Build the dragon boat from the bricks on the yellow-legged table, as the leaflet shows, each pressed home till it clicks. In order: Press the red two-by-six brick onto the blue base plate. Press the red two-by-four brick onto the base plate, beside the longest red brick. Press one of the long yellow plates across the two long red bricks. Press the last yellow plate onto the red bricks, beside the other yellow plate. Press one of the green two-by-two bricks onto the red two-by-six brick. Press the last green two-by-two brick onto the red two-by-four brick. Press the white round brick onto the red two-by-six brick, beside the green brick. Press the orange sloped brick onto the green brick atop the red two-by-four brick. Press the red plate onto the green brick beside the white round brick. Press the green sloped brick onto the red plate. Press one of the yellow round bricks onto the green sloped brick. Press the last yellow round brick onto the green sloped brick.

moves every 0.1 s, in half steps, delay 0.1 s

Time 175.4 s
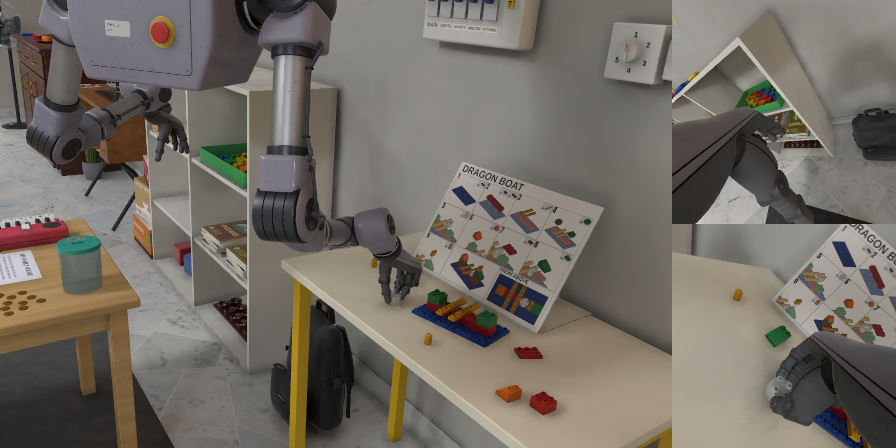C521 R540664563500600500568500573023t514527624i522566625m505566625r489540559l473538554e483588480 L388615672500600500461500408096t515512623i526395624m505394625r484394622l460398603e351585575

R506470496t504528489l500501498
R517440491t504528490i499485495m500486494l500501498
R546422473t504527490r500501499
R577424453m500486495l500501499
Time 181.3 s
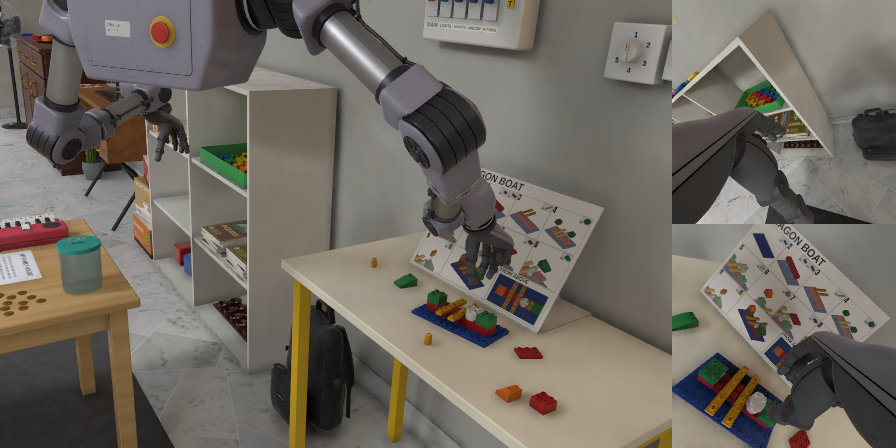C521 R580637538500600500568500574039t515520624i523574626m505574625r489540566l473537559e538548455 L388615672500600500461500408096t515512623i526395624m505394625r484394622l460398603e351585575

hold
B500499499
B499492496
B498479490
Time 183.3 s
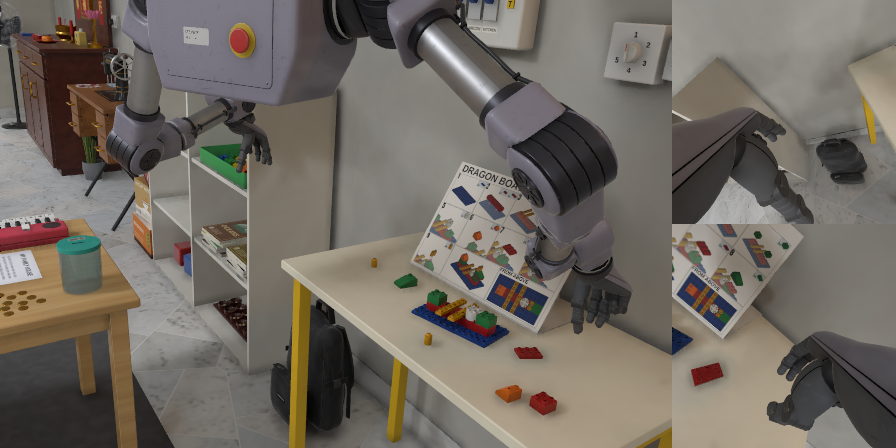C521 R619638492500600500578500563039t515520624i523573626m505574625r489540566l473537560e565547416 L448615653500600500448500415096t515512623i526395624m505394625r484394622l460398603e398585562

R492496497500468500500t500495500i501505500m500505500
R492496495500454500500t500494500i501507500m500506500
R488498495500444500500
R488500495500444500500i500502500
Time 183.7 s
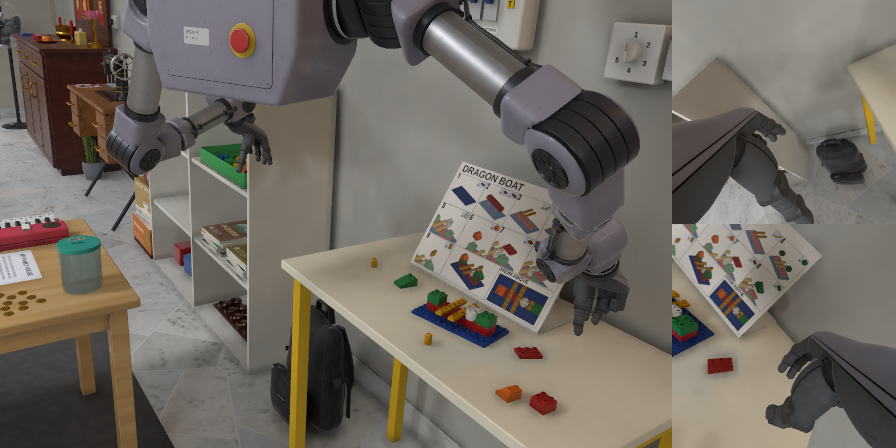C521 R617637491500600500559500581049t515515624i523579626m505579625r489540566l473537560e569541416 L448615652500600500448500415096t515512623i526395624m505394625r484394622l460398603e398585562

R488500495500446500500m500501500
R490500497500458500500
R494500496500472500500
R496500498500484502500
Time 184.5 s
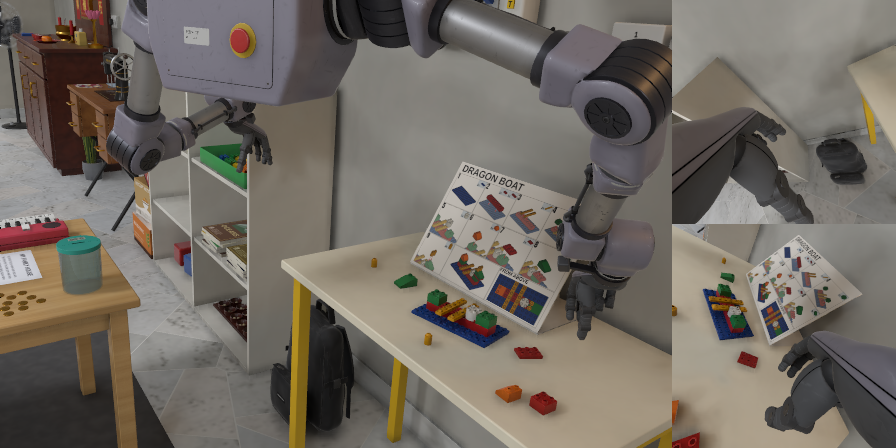C521 R614637490500600500518500598051t515514624i523580626m505580625r489540566l473537560e582527421 L449615652500600500448500415096t515512623i526395624m505394625r484394622l460398603e398585562

R500502496500488500500e536466536
R500504492496488500500e524480525
R498502496498488500500e524482529
R490498501500474502500e513496519
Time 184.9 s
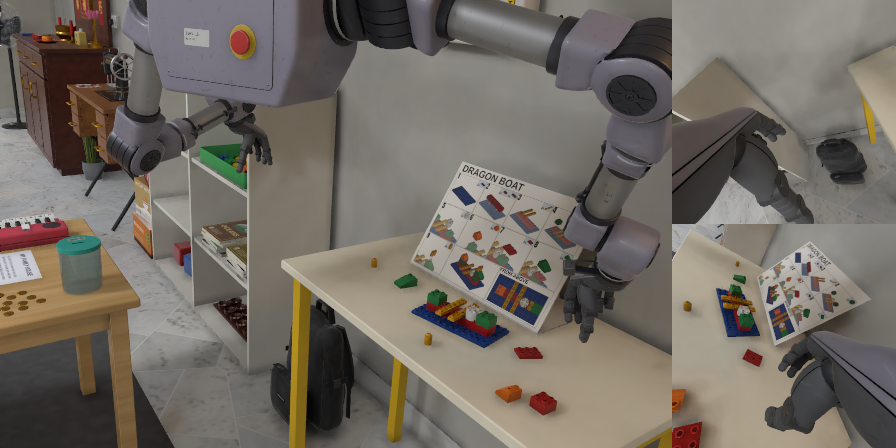C521 R614638489502600499509501600051t515514624i523580626m505580625r489540566l473537560e589522427 L449615652500600500448500415096t515512623i526395624m505394625r484394622l460398603e398585562

R484500499502452504500
R482500497506436508500
R476498501508424507500
R476498499504430504500
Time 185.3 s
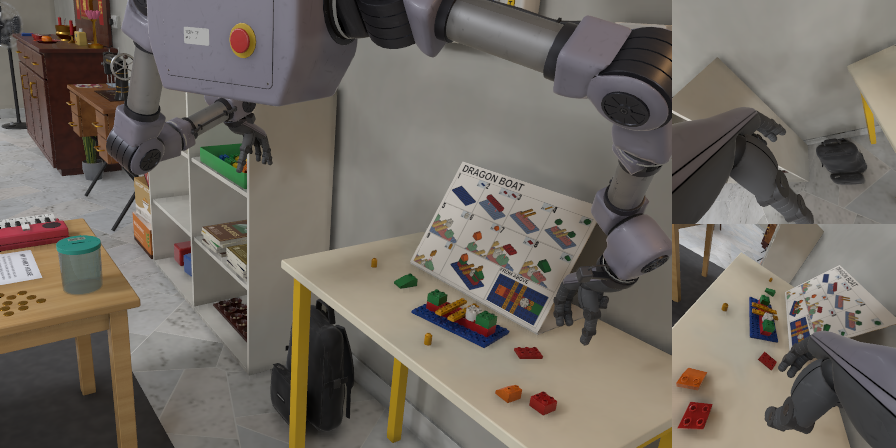C521 R611638489501600500474500597051t515514624i523580626m505580625r489540566l473537560e588524428 L449615652500600500448500415096t515512623i526395624m505394625r484394622l460398603e398585562

R479506489498436502500
R481506491500438502500
R479506491500438500500
R479506489498438500500
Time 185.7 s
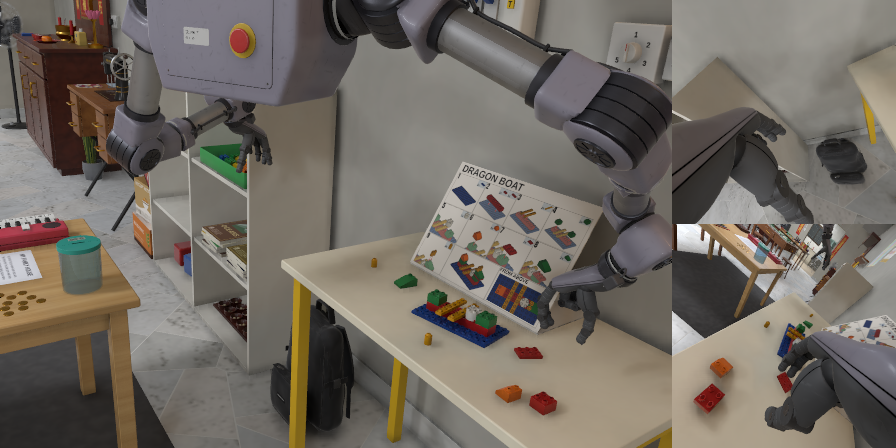C521 R607639487500600501433499574051t515514624i523580626m505580625r489540566l473537560e584537427 L448615652500600500448500415096t515512623i526395624m505394625r484394622l460398603e398585562

R477508489498436500500
R475508492498436500500
R473510490498438500500
R473512490498436500500
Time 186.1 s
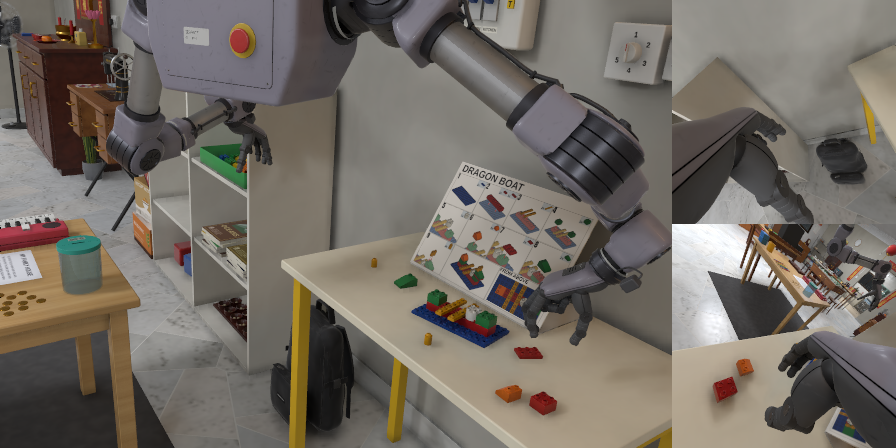C521 R602640485500600501407500536051t515514624i523580626m505580625r489540566l473537560e579548430 L448615652500600500448500415096t515512623i526395624m505394625r484394622l460398603e398585562

R471512488498436500500
R467514488498438500500
R463518484500438500500
R457528483500438500500
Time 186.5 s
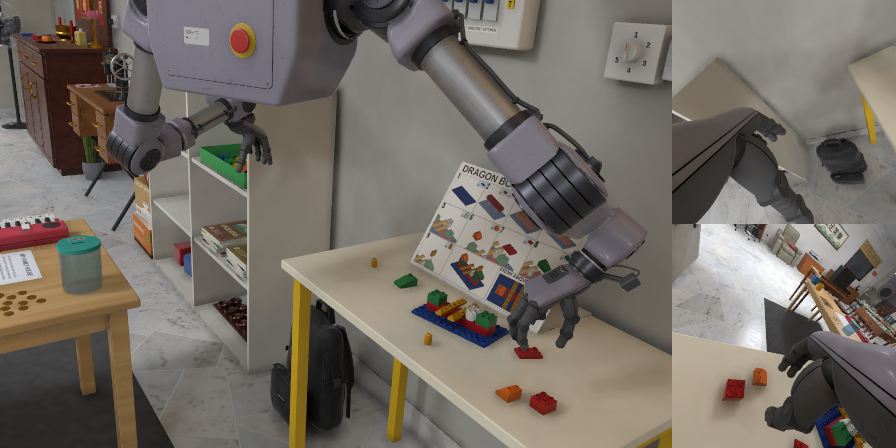C521 R595643482500600500401500489051t515514624i523580626m505580625r489540566l473537560e573560434 L449615652500600500448500415096t515512623i526395624m505394625r484394622l460398603e398585562

R449540479498438500500
R453550483498452500500
R465554488498472500500
R481542491500486498500
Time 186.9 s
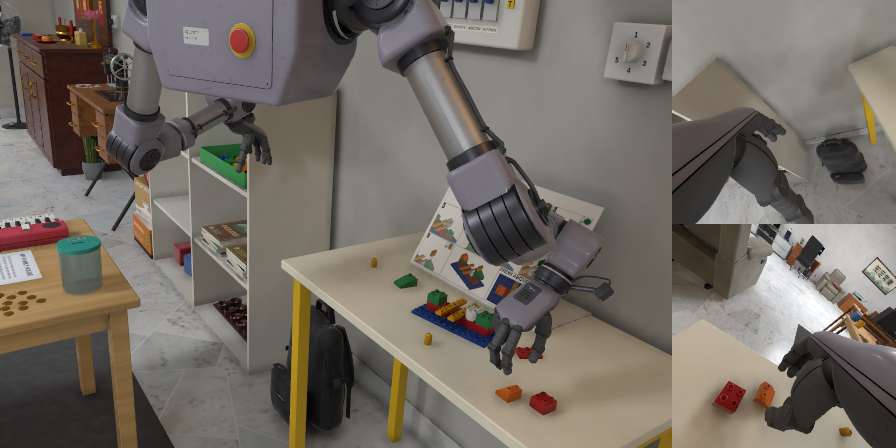C521 R586652478499600500413500451051t515514624i523580626m505580625r489540566l473537560e559573438 L448615653500600500448500415096t515512623i526395624m505394625r484394622l460398603e398585562

R492520497
hold
hold
hold
hold
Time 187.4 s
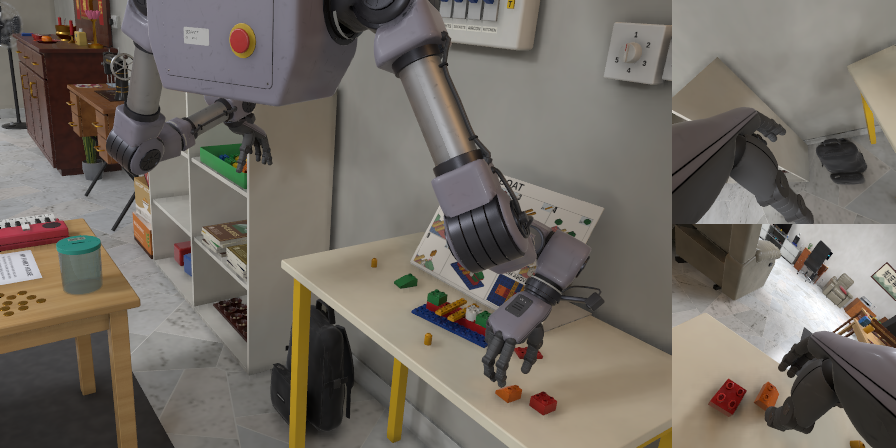C521 R584656478500600500415500448051t515514624i523580626m505580625r489540566l473537560e553577440 L449615652500600500448500415096t515512623i526395624m505394625r484394622l460398603e398585562

hold
hold
R500500502
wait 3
R502512500t500502500i500498500m500498500
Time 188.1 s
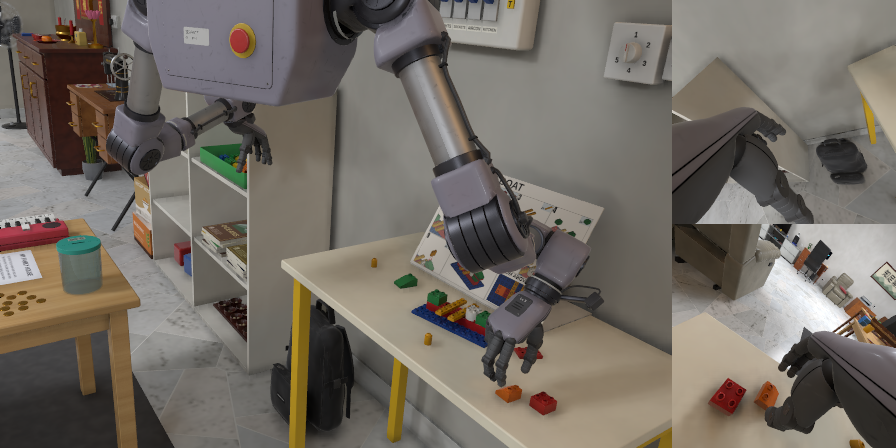C521 R584656478500600500415500448051t515514624i523580626m505580625r489540566l473537560e553578440 L448615652500600500448500415096t515512623i526395624m505394625r484394622l460398603e398585562

R502526500t500505500i500495500m500495500
R500534502m500495500
R500532502t500504500i499495500m500495500
R500526500t500504500i499494500m500495500
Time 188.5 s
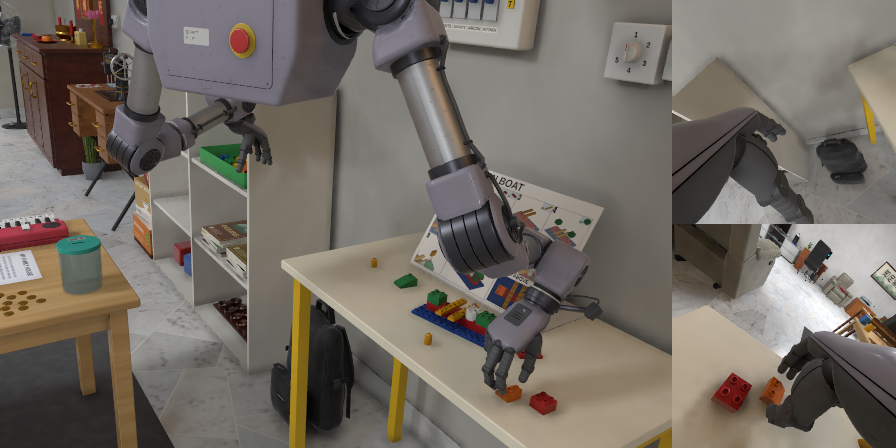C521 R584662478500600500415500448043t515518624i523576626m505576625r489540566l473537560e552580444 L448615652500600500448500415096t515512623i526395624m505394625r484394622l460398603e398585562

R500518500m500495500
Rt500503500i499494500m500495500
R500502500t500503500i499494500m500495500
Rt500503500i499494500m500495500
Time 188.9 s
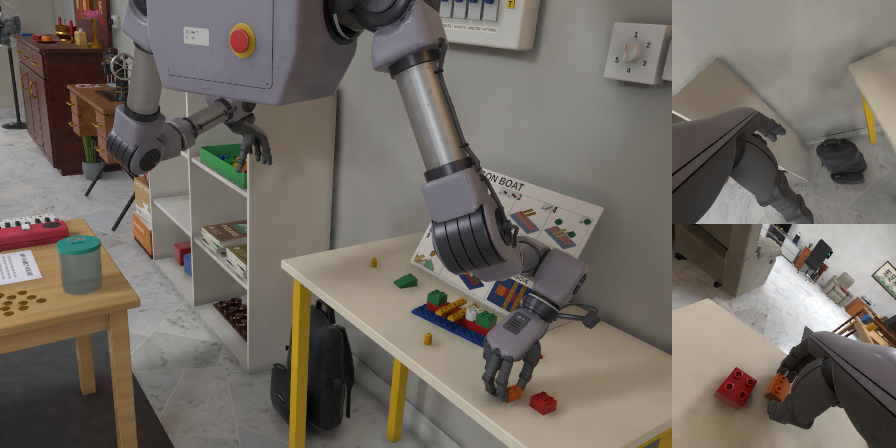C521 R585665478500600500415500448033t515521624i522569626m505570625r489540566l473537560e550582447 L448615652500600500448500415096t515512623i526395624m505394625r484394622l460398603e398585562

Rt500504500i499494500m500495500
Rt500499500i500499499m500495500
Rt500506499i500495499m500497499
Rt502521495i499489496m500492496r500500498l500500498
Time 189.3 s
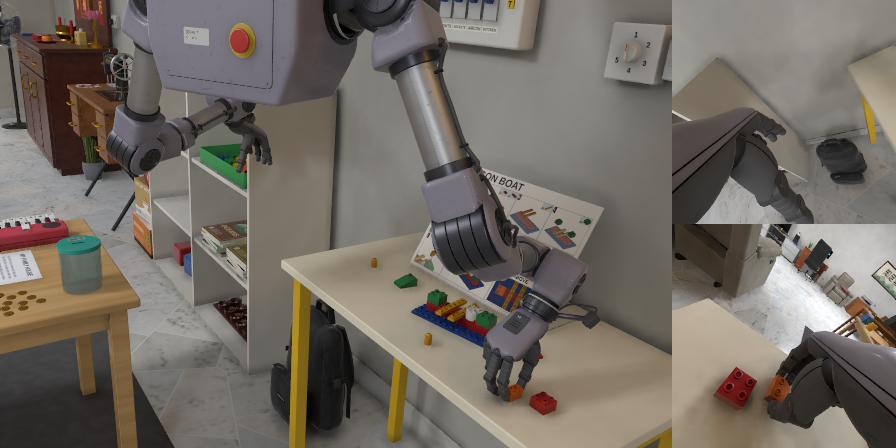C521 R585665478500600500415500448029t515521624i522565626m505565626r489540566l473537560e550582447 L448615652500600500448500415096t515512623i526395624m505394625r484394622l460398603e398585562

Rt503534488i499483494m500487493r500500497l500500497
R500496500t504537486i498481493m500485493
R500468500t504537486m500484493r500500497l500500497
R500436500i498481493r500500497
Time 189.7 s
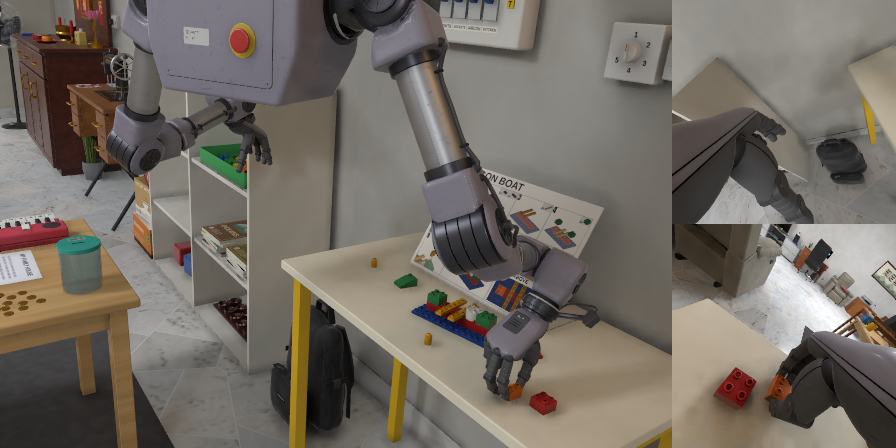C521 R584664478500600500415500448025t515524624i522564625m505564625r489540563l473537557e550582447 L448615653500600500448500415096t515512623i526395624m505394625r484394622l460398603e398585562

R504404498l500500498
R502388498r500500497l500500498
R502404500
R500434502t505536486r500501497l500501498
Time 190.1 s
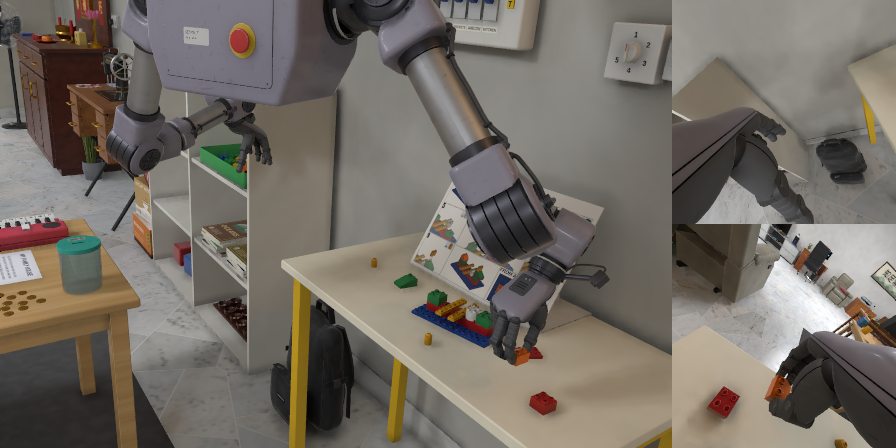C521 R585643478501600500415501448025t514524624i522564625m505564625r489540560l473537554e559571434 L449615652500600500448500415096t515512623i526395624m505394625r484394622l460398603e398585562

R498468502
hold
Rr500501498l500501499
R500500500
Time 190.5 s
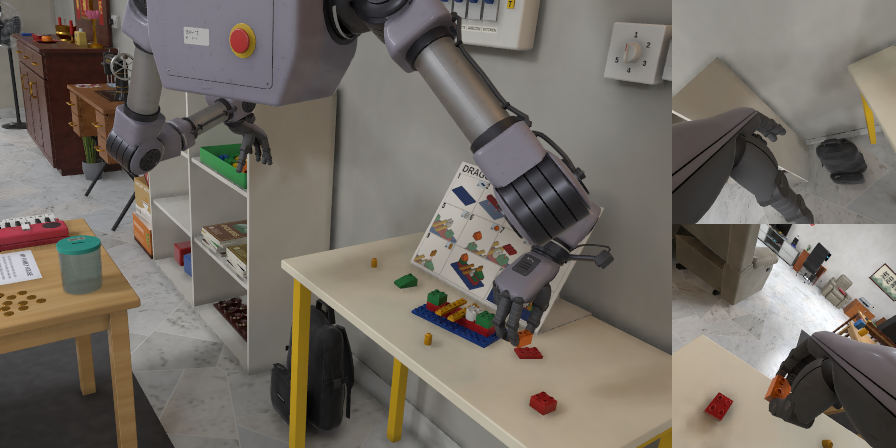C521 R585637478500600500415501448025t514524624i522564625m505564625r488541557l473538553e566562429 L448615652500600500448500415096t515512623i526395624m505394625r484394622l460398603e398585562

B499501501
Rr500501500l500501499 B492505507
B479512517
B466520527
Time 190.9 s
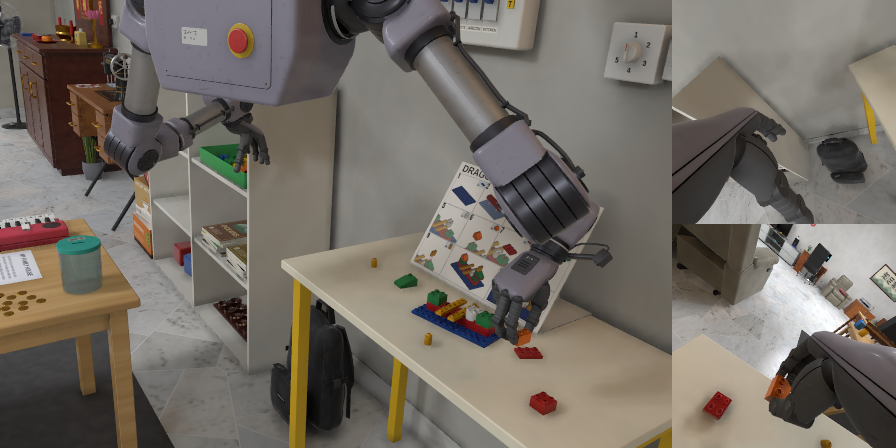C521 R584637479500600500415501447025t514524624i522564625m505564625r488543556l472539551e565562429 L445614651500600500449500414096t515512623i526395624m505394625r484394622l460398603e397585561

B456525534
B454525536
B459522533
B469517525
